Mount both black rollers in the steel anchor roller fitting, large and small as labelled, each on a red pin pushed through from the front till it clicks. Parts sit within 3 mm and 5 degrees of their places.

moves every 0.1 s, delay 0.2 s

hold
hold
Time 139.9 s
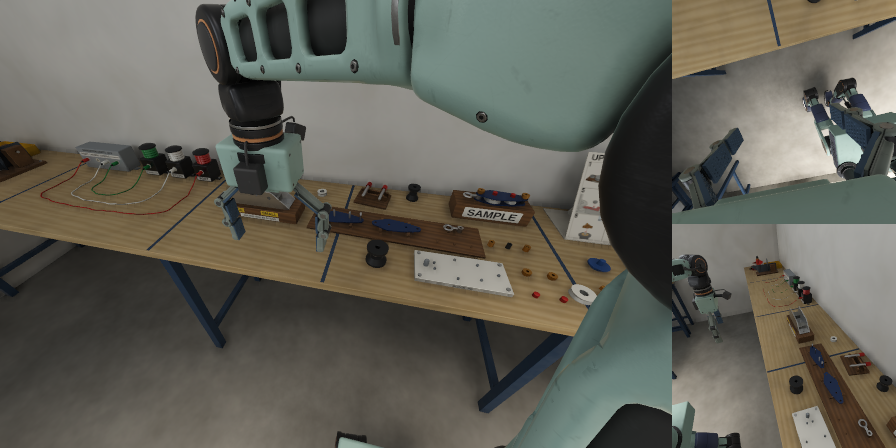C540 R475577330499600500598501481138e531505262

hold
hold
Re504500503
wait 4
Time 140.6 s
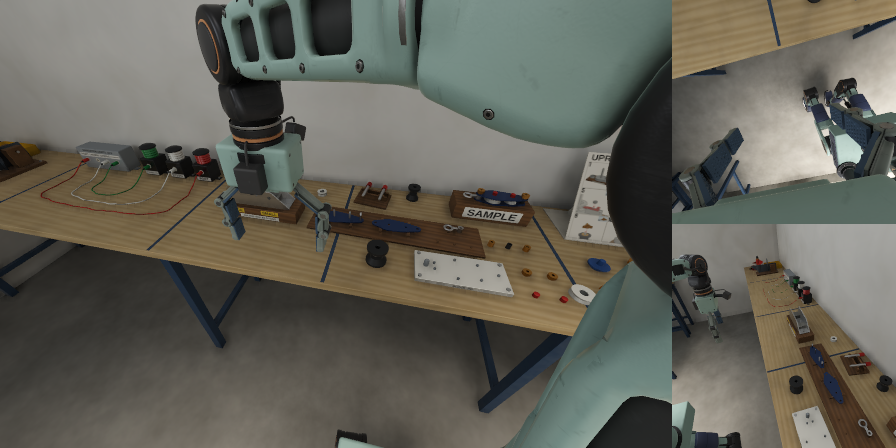C540 R475577330499600500598501481138e532505263

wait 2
B503503500
B507507499
B511511499
B515516499
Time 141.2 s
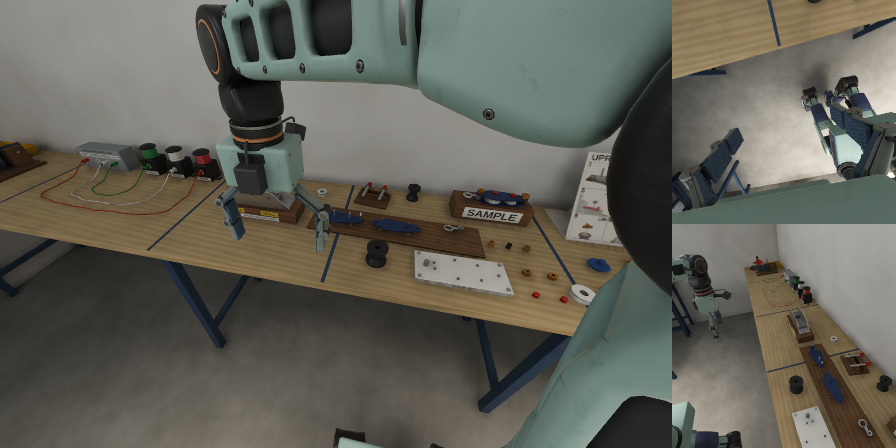C540 R475576330499600500598501481138e532505264

B519520499
B523524498
B527527498
B530530497
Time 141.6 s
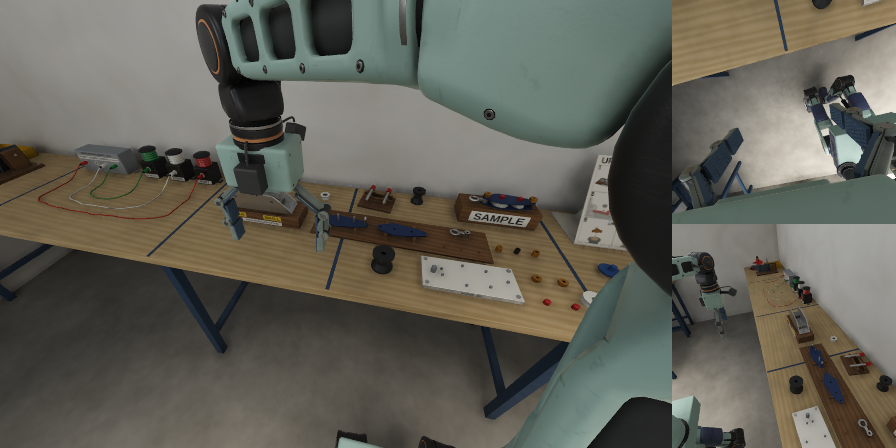C540 R475577330499600500598501481138e532505263

B532533497
B534535497
B536537497
B536537497
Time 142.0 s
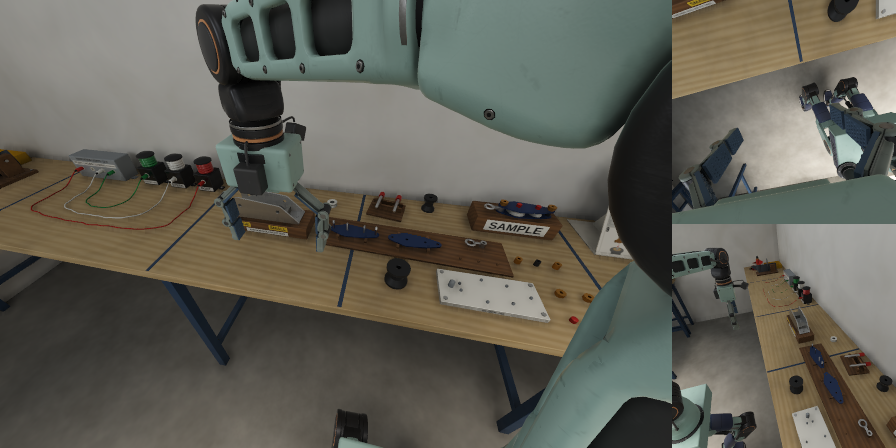C540 R475577330499600500598501481138e531505265

B537538497
B537538497
B537537497
B535536497
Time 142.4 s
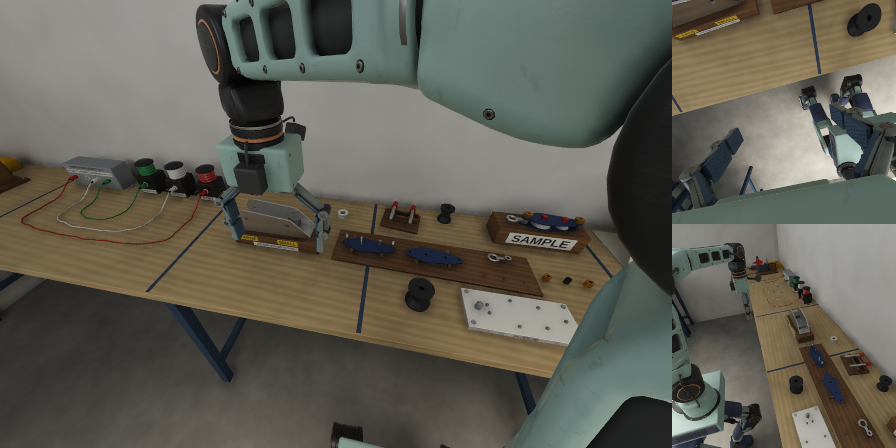C540 R475577330499600500598501481138e530505266

B533534498
B531532498
B528529498
B526526498
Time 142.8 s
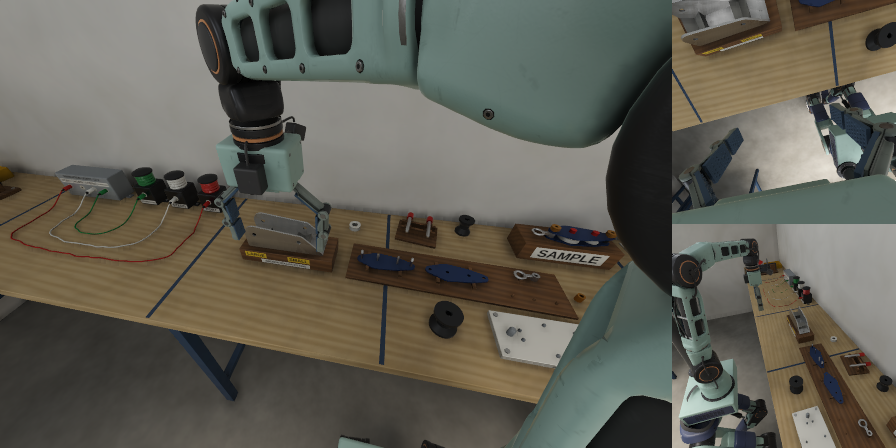C540 R475577330499600500598501481138e532505263

B522522498
B518519498
B514515499
B510510499
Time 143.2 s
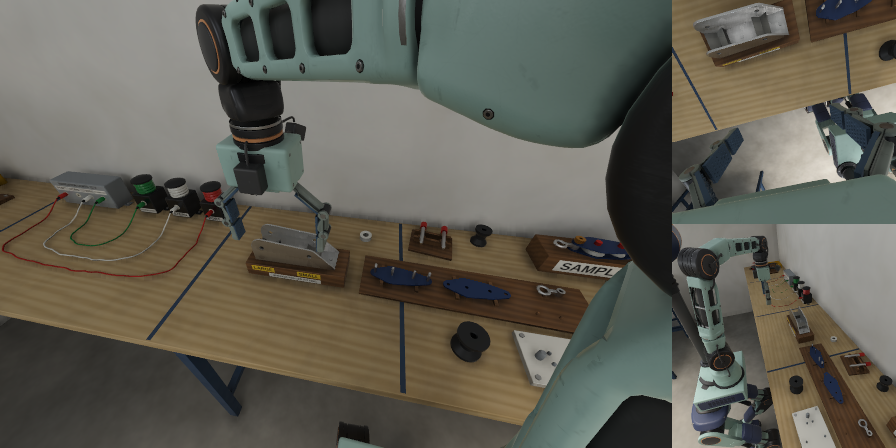C540 R475577330499600500598501481138e532505264

B505505499
hold
hold
hold
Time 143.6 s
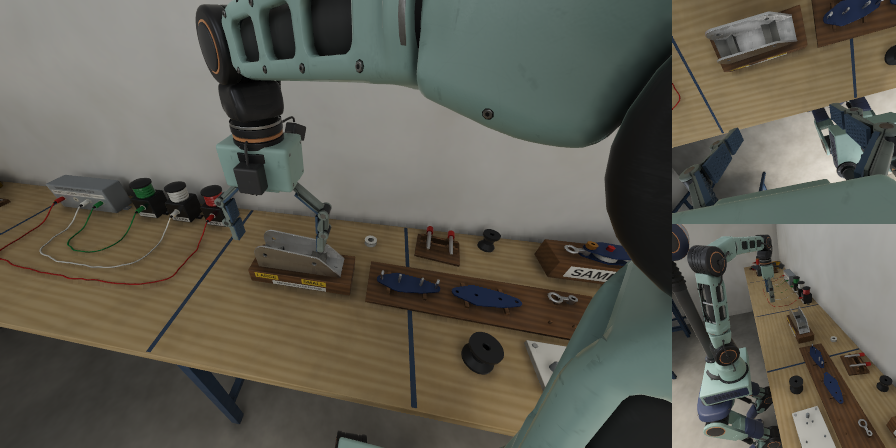C540 R475577330499600500598501481138e532505263

hold
hold
R503502500500499499460
R507504499499497498460
R512507499497495496460
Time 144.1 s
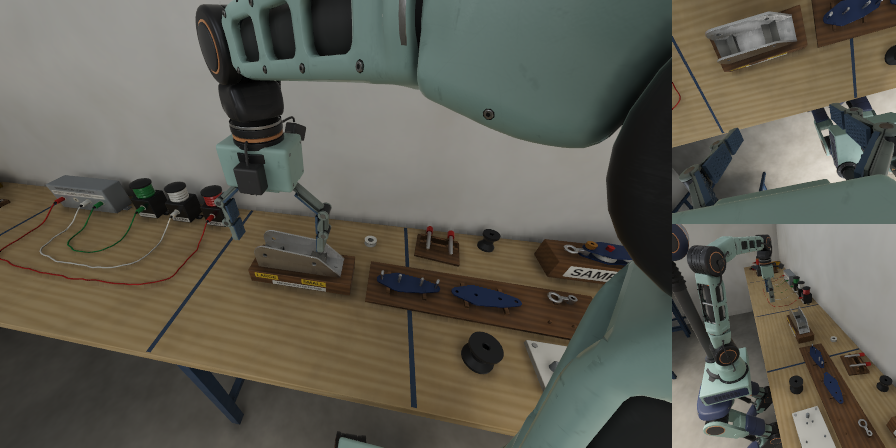C540 R475577330499600500598501481138e532505263

R518510499496493494500
R525514498495490492500
R531517497494488491500
R533519497493487490460
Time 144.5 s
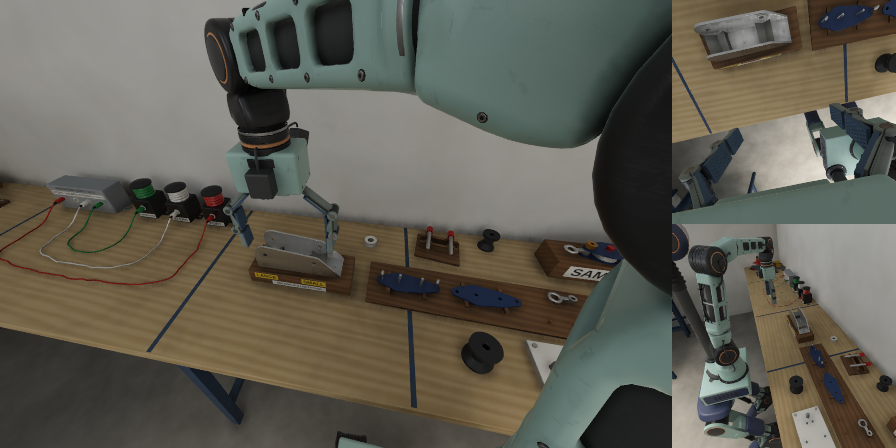C540 R481580330507600496599493490135e532505265

R535520497492486489460
R534519497491486489467
R534519496491487490500
R535520496490487491500
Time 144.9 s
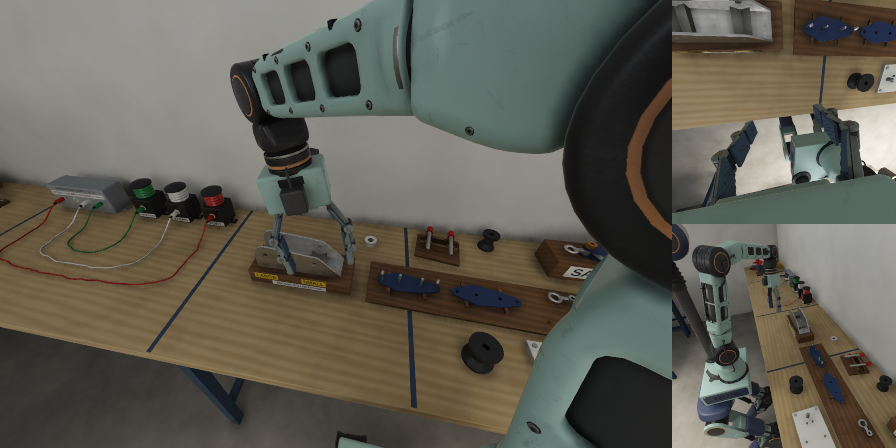C540 R497590328525596487596477515076e532506269

R535519497490487491500
R534519498489487491500
R534519497489488491500
R534519496488488491500
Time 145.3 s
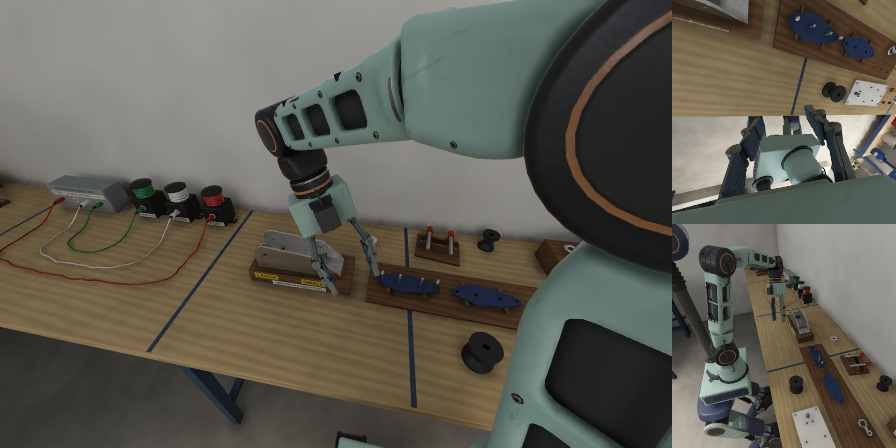C540 R513598327541589480587469537072e533507274

R534519497488488491500
R534519498487489492500
R534519497487489492500
R534519497486489493500
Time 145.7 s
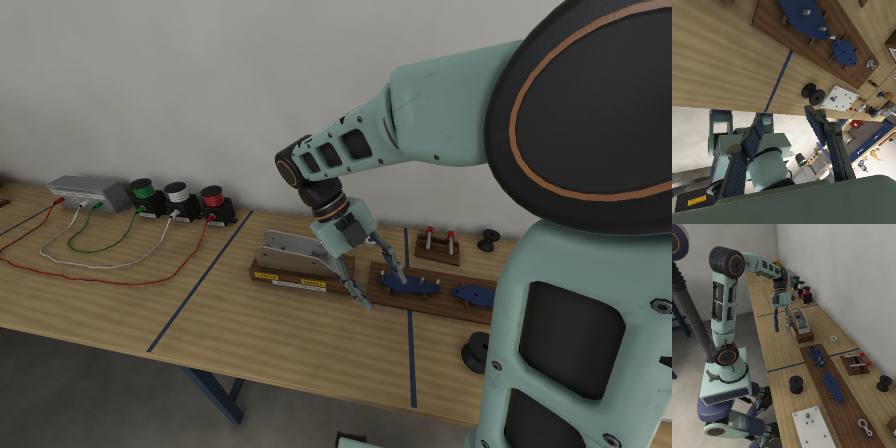C540 R526606326554580474576466555072e533510282

R533519497486490493500
R532521497486491493500
R531522497485491493500
R531522497485491493500
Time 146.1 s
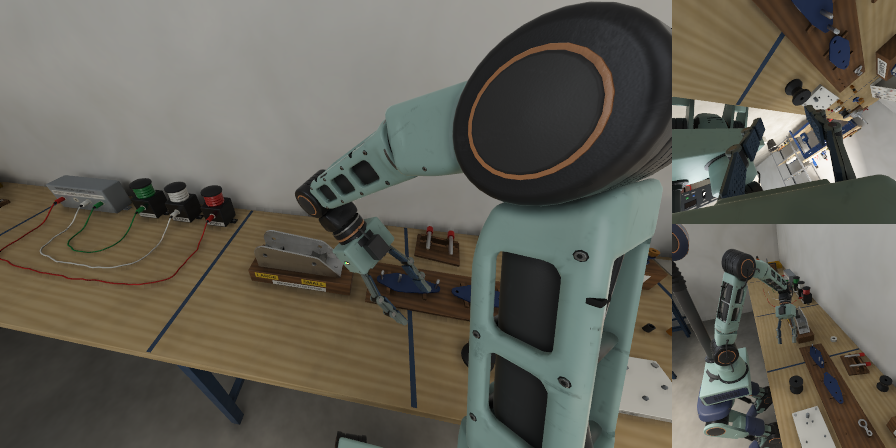C540 R540614325566567467563473572072e534515292

R531523498485492493500
R530523497485493494500
R527522498485493495500
R524519498487494495500e505522526
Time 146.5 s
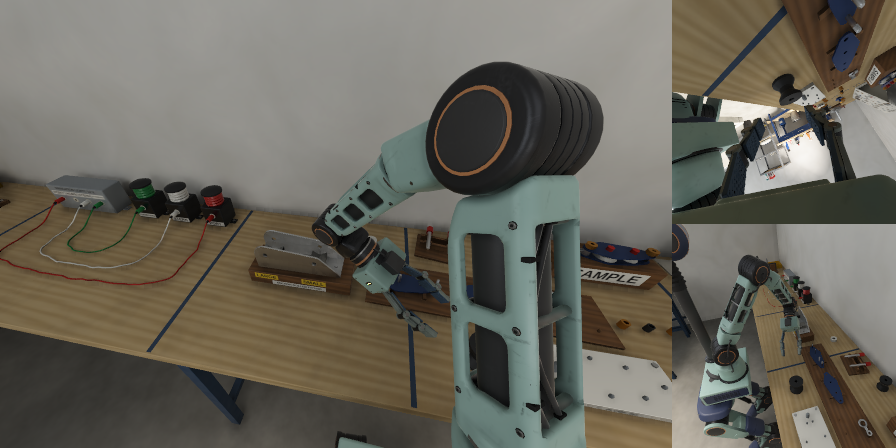C540 R556626323578549462550487586072e534523305

R519515498490495496500
R512510499493497498500
R507506499496499499500
hold
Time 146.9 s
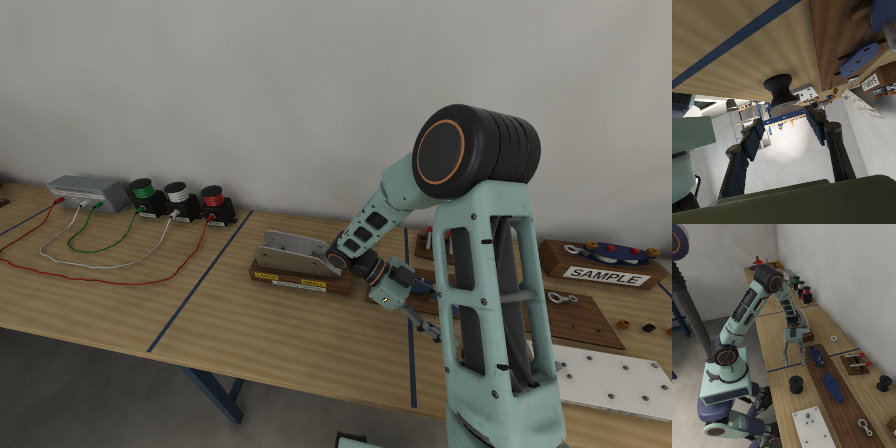C540 R564632323583539460544499590072e536532314

hold
hold
R500500500
hold
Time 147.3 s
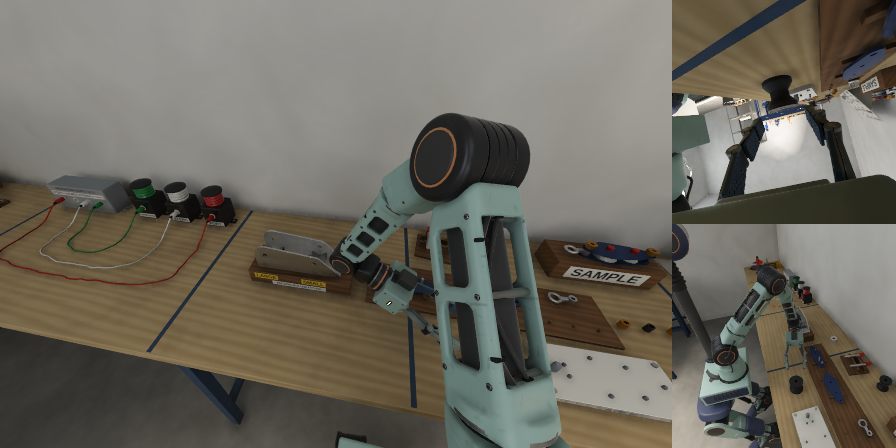C540 R565633323583538460544500590072e536532315

R502503499
R503507498
R506512496499499500500
R509516494
R513518493
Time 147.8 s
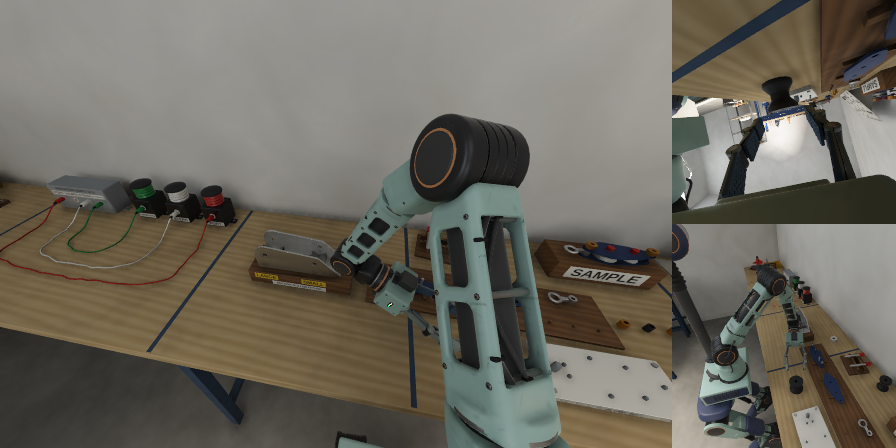C540 R566635322583538460543500590072e536534316

R515518492
R516515491
R517512492
R516509492
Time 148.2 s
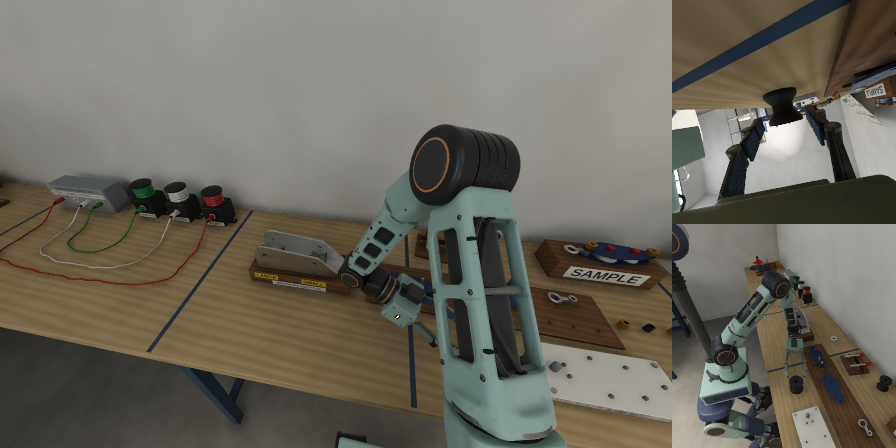C540 R573643318584537460543501590072e538538320

R513507494
R509505496
R506503498
hold
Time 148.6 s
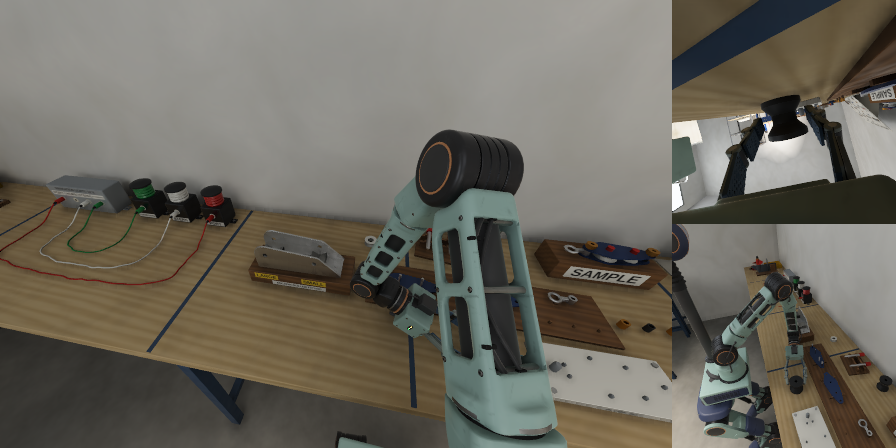C540 R578647316584537460543500590072e541539321

R501500499
R500500499500500500460
R500500500500500500460
R500500501500500500460
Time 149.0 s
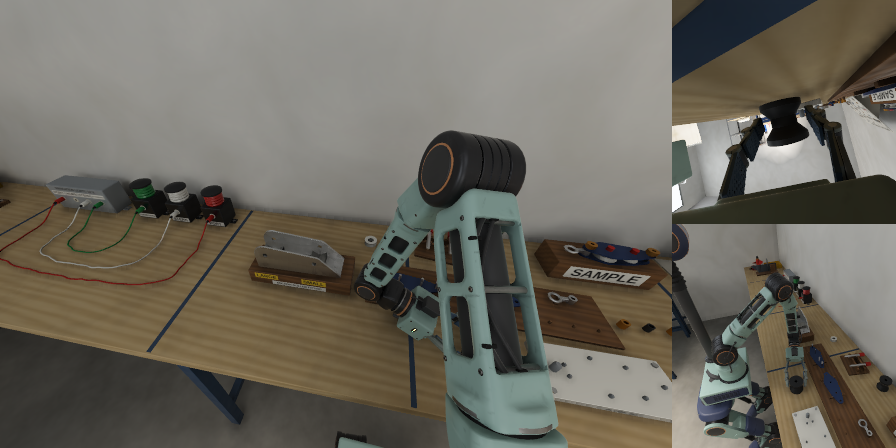C540 R579647315584537460543501590072e541539320

R500500500500500500460
R500500500500500500460
R500501500500500500490
R500501500500500500490
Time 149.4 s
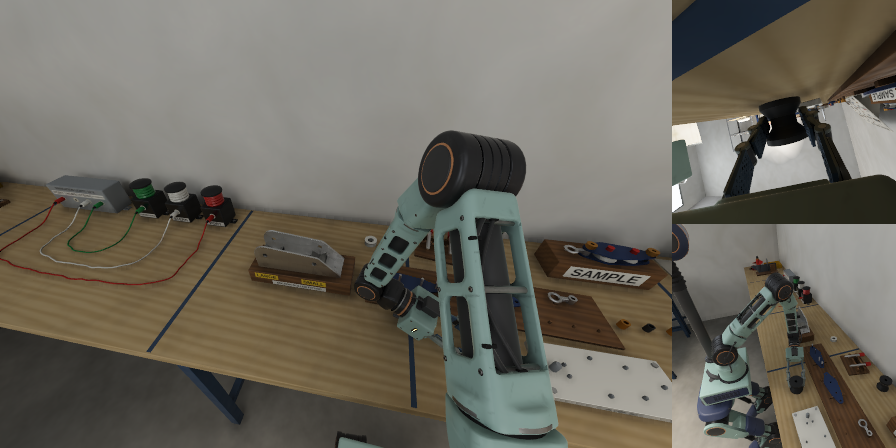C540 R579647315584537460543500590053e541539321

R500501500500500501490
hold
hold
hold
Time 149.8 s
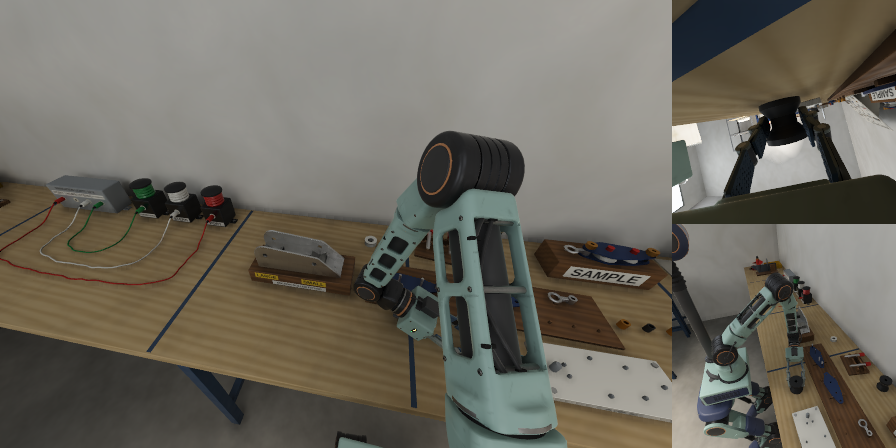C540 R579647315584537460543500590052e541539320

hold
R500499500
R500496500
R500490500500500500500
R499484500
R496478502502500500500
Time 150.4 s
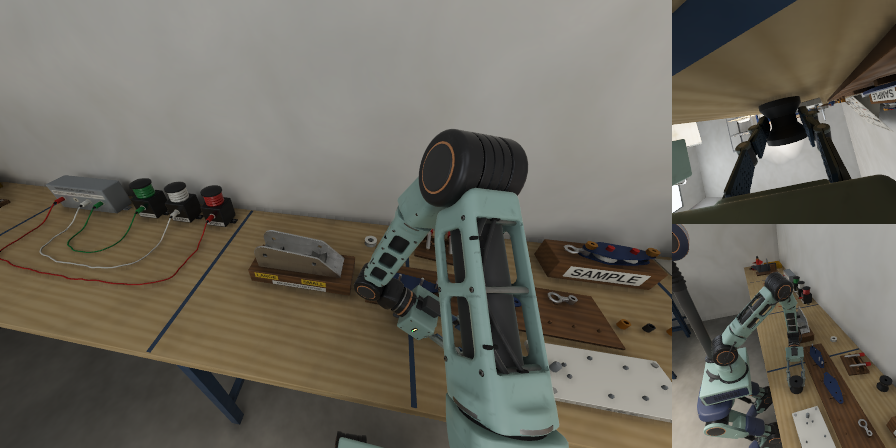C540 R579646315584538460543500590052e541537319

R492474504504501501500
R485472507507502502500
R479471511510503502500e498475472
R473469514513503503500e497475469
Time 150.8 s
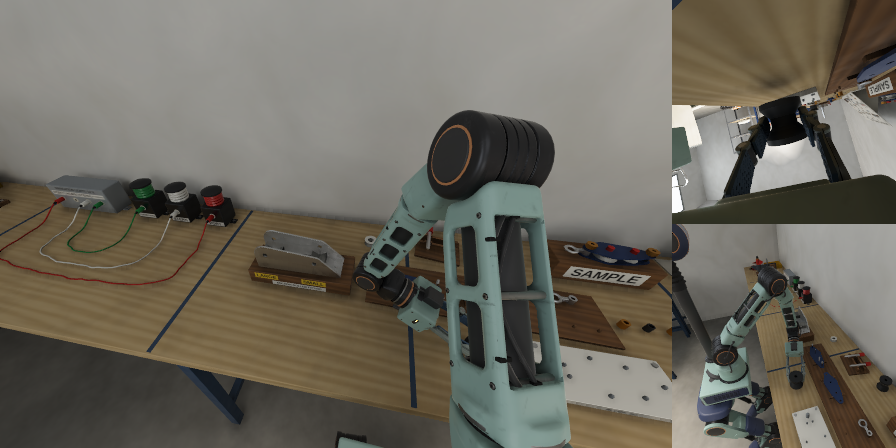C540 R575634317582542462544495590052e540527310

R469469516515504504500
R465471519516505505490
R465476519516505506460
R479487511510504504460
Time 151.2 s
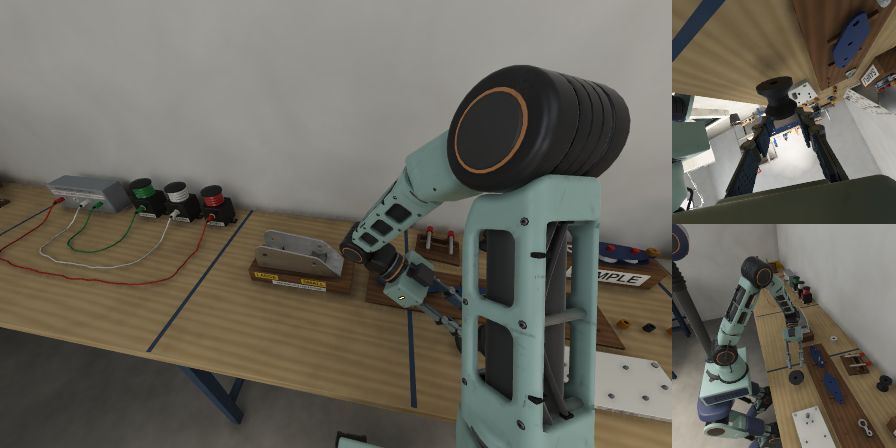C540 R562621324577555468550479584041e538517296

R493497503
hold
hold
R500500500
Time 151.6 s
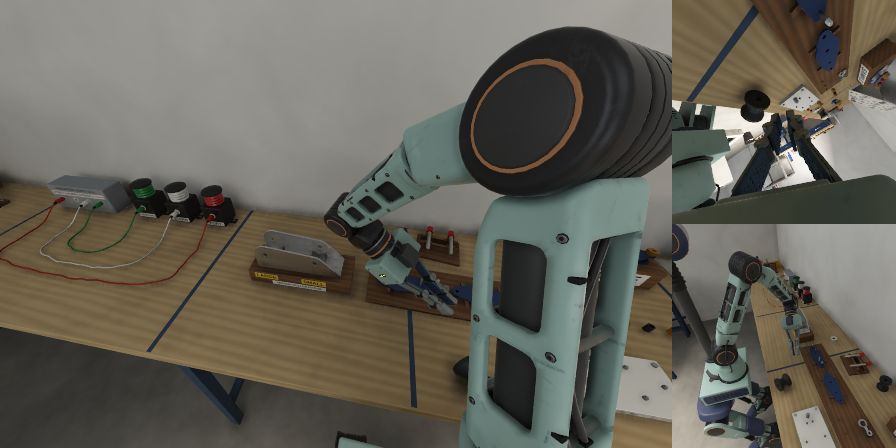C540 R557617327574560471553474580000e537515293

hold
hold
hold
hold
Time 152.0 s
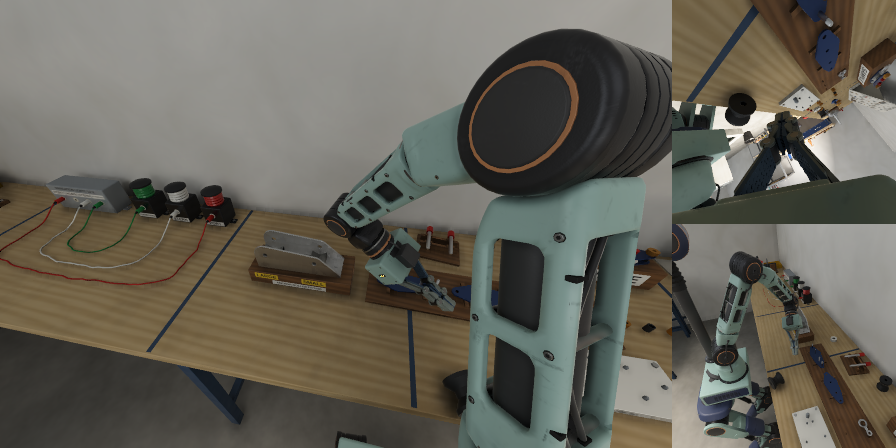C540 R557617327574560470553474580000e537515293

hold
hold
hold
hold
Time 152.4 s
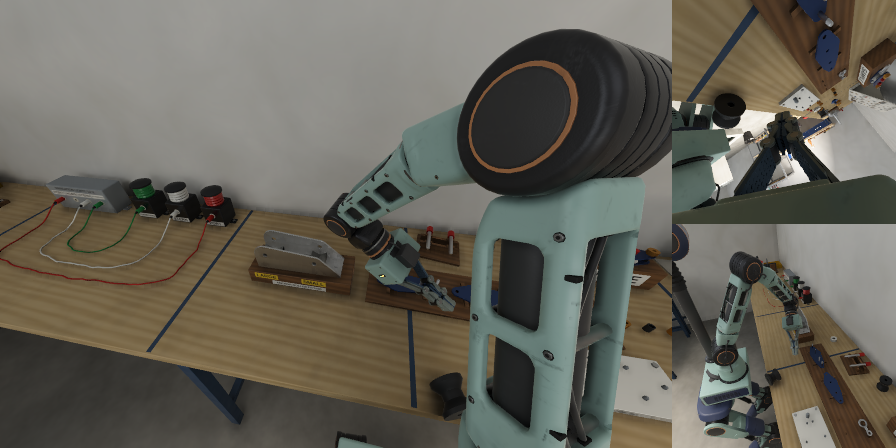C540 R557617327574560470553474580000e537515293

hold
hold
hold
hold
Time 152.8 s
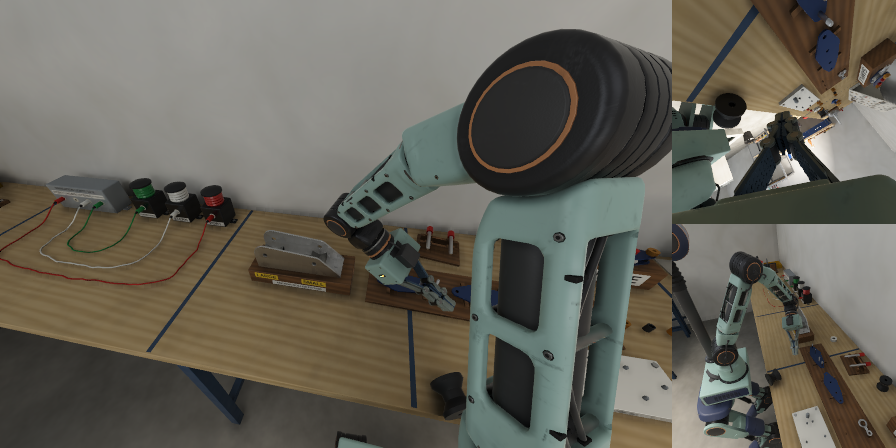C540 R557617327574560470553474580000e537515293

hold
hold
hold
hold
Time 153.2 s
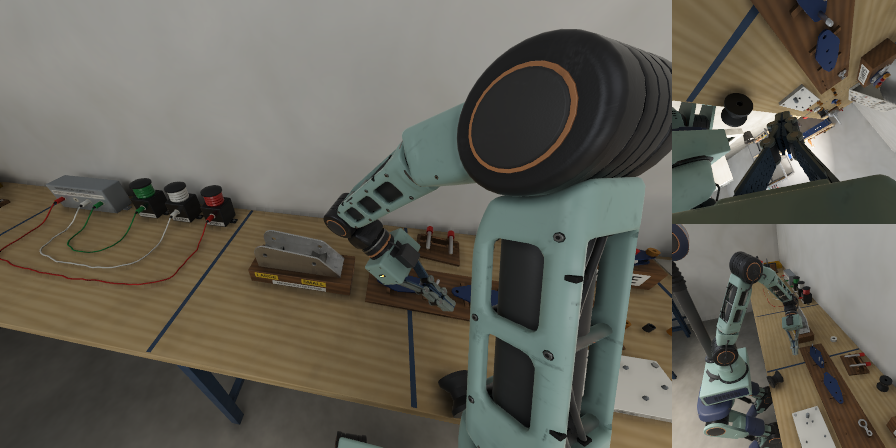C540 R557617327574560470553474580000e537515293

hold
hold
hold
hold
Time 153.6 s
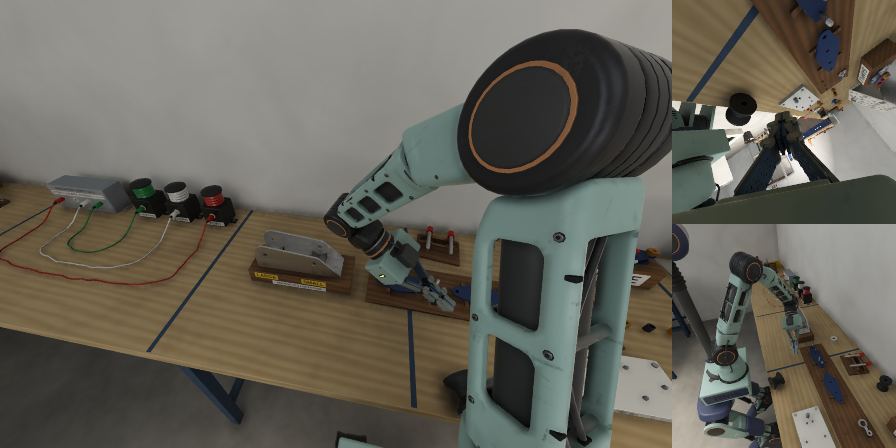C540 R557617327574560470553474580000e537515293

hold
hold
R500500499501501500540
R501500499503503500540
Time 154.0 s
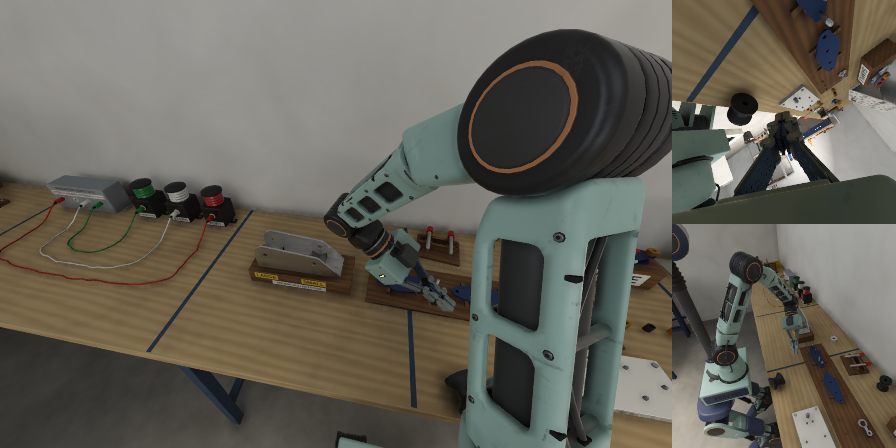C540 R557617327574560470553474580000e537515293

R501500498505505500540
R502500497507507499540
R502500496510510499540
R503501496512512499540
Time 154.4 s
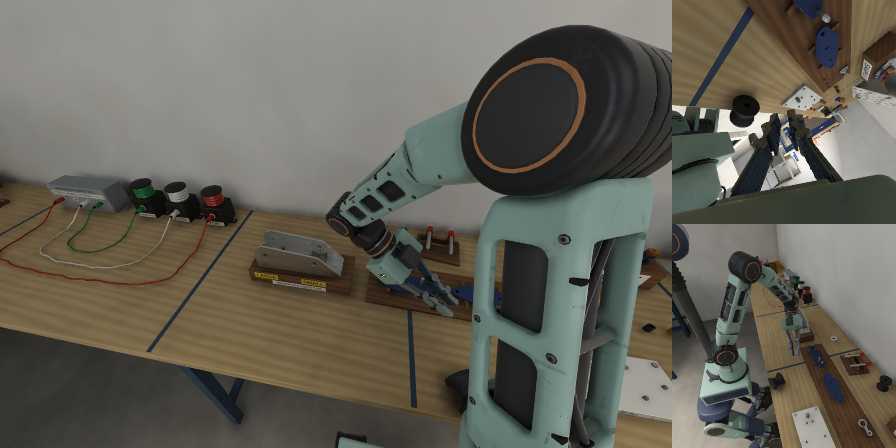C540 R557618326572562469559468574029e537514291

R503501495513513499535
R503500495513514499500
R503500496513514499500
R503501495512514498500
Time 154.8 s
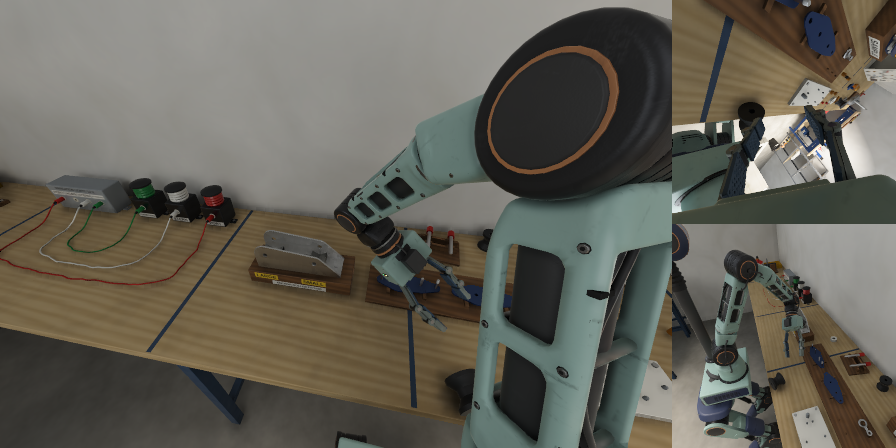C540 R558618324567567468571455554078e538512287

R503501495512515498500
R503501495511515499500
R504500495511515499500
R503500495511515498500
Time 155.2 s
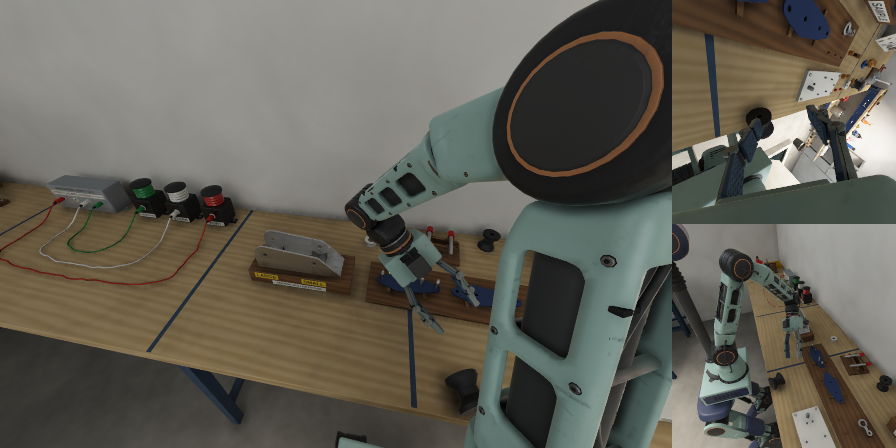C540 R560618322562571466579445529078e539511284

R503500495511515498500
R503501496511516498500
R503501496510516498500
R503501495510516498500
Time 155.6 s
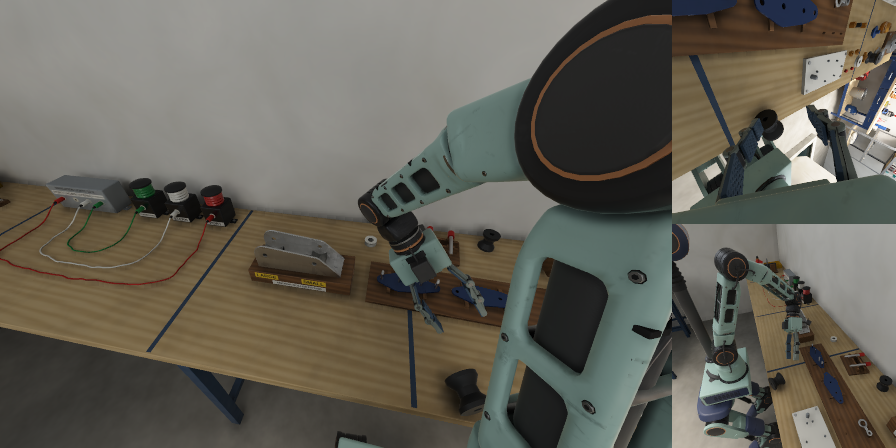C540 R561618320555575464581441500078e539509280

R503500495510516498500
R503500495509516497500
R503501495509516497500
R503501495509516498500
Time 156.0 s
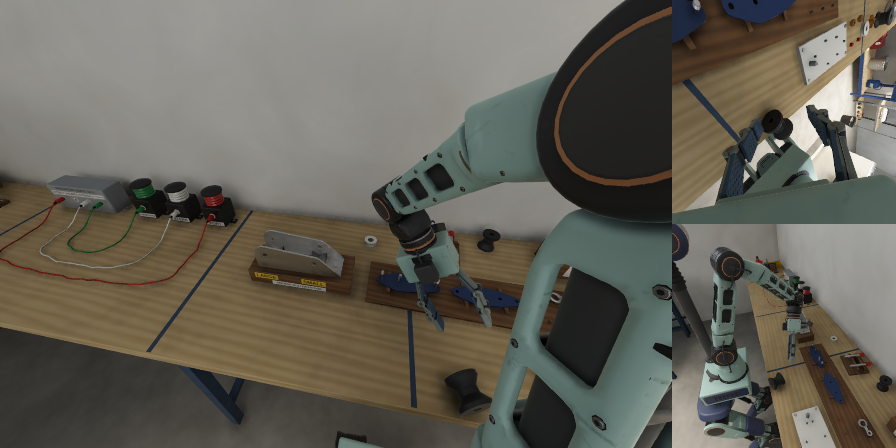C540 R562618318549579463575440472078e540508277

R503500495509517498500
R504500495508517498500
R503500496507517497500
R503501495508517497500
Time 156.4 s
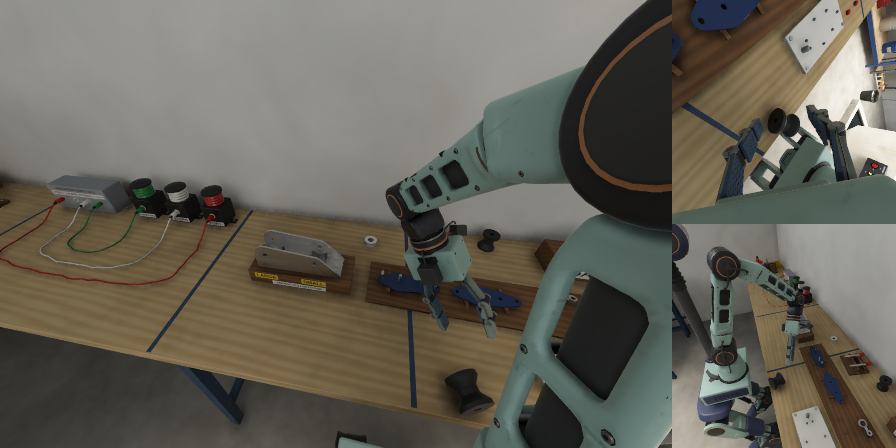C540 R564619316542582462563443447078e540507274

R503501496507517497500
R503500495507517498500
R503500495507517497500
R503500495506517497500
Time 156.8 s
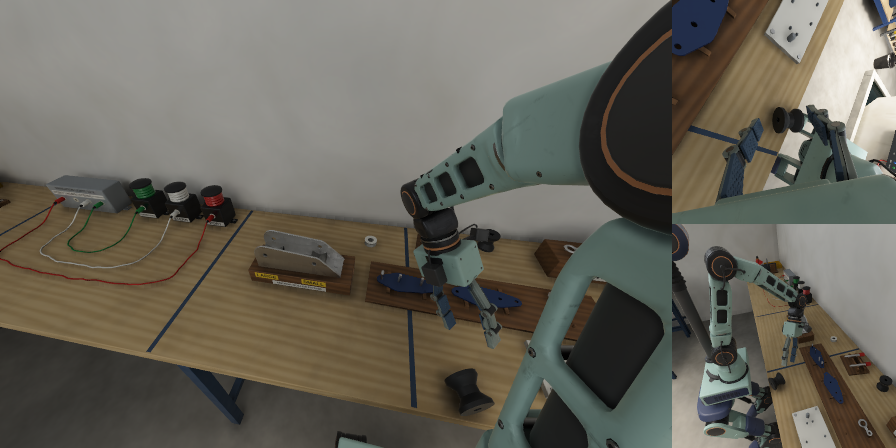C540 R565619314535585461541449425078e541507271

R503501495506518497500
R503501495506518497500
R503501495505518497500
R503500496505518497500
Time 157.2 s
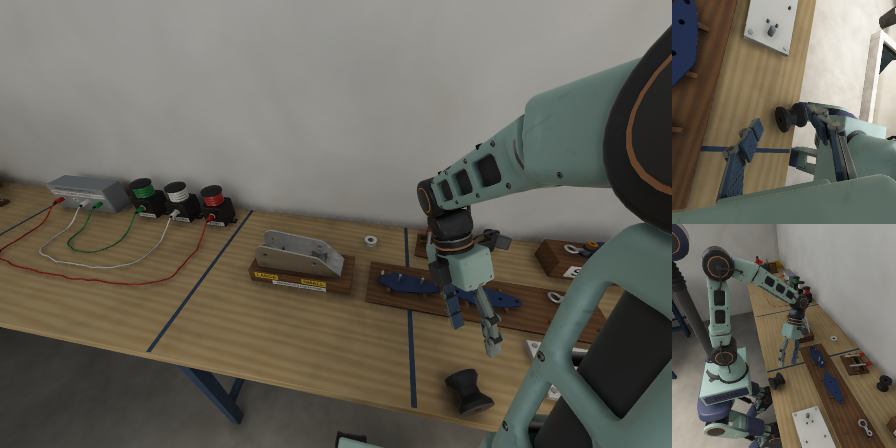C540 R566619312529587460519454413078e542506269

R503500496505518497500
R503500495504518497500
R503501495504518497500
R503501495504518497500
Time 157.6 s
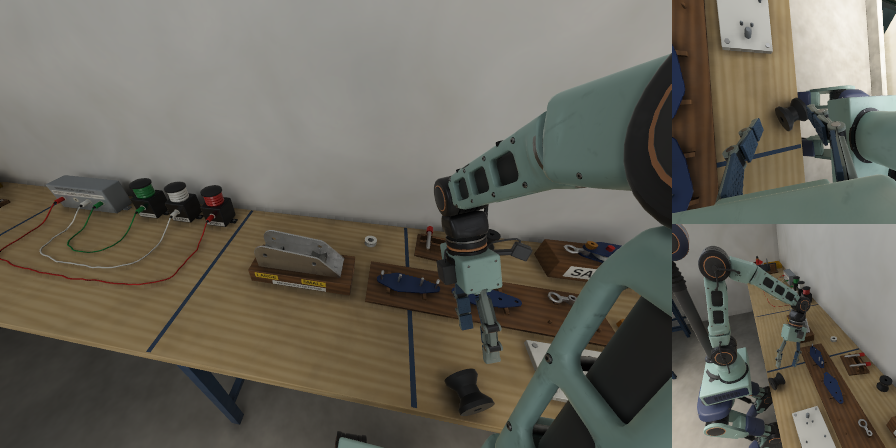C540 R568619310520589459489460409078e542506268

R503500494503518497500
R503501495503518497500
R503502496503518497500
R501502496502519497500
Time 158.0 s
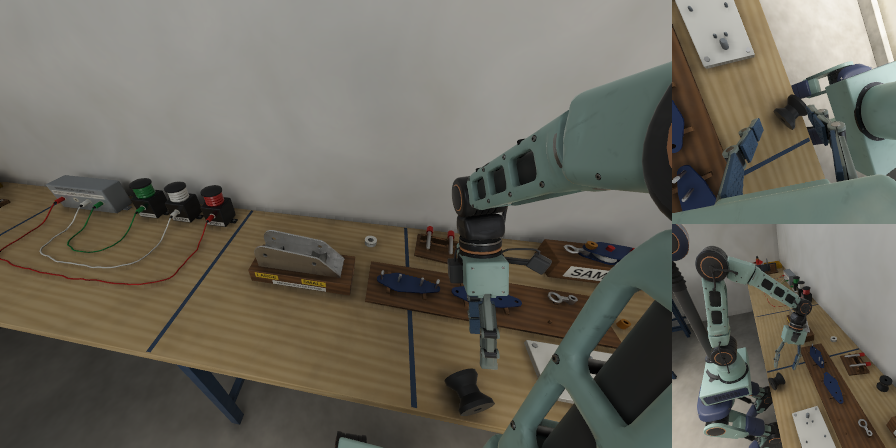C540 R569620308514590459467466412078e543506267

R501503497502519497500
R500504497502518497500
R500504497501518497500
R499505498501519497500
